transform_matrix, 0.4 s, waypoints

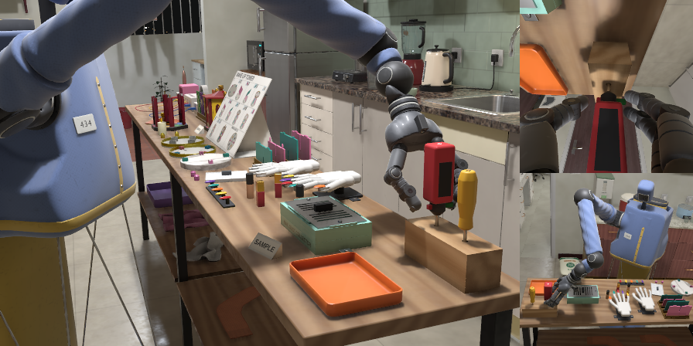R 971 -187 972, 32 -54 -78, 86 52 -1, 60, tips 0 -41 176, 15 40 178, -15 41 178. Base. Camera 950 -1260 1300, -27 93 -25, 96 27 -4
matrix: -0.406 0.857 0.319 0.971 0.667 0.516 -0.538 -0.187 -0.626 -0.006 -0.780 0.972; gripper: 0.060; thumb: 0.000 -0.041 0.176; index: 0.015 0.040 0.178; middle: -0.015 0.041 0.178
base: 0.000 0.000 0.000

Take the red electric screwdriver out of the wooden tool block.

matrix: -0.504 0.859 0.093 0.975 0.844 0.512 -0.163 -0.192 -0.187 -0.004 -0.982 0.999; thumb: 0.000 -0.042 0.176
